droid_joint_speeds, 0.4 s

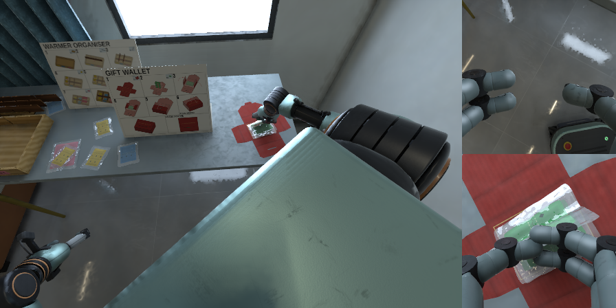R joints -13 50 92 32 -60 148, 435 -556 847, 33 -25 -91, -75 -66 -8, 0, tips 0 -6 129, 12 1 131, -12 2 130. L joints -13 15 124 17 -75 87, 468 252 934, 56 -12 -82, -21 -98 0, 40, tips 0 29 130, 12 -28 131, -12 -28 131. Torso joints 803. Base. Camera 101 -46 1548, 37 -34 -87, -68 -74 0

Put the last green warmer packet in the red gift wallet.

[0.02, -0.01, -0.09, 0.19, -0.06, -0.07, 1.00, 0.000, 0.000, 0.000, 0.000, 0.000, 0.000, 0.000, 0.000, 0.000, 0.00, 0.00, 0.00, 0.00, 0.00, 0.00, 0.68, 0.000, 0.000, 0.000, 0.000, 0.000, 0.000, 0.000, 0.000, 0.000, 0.000, 0.000, 0.000, 0.000]
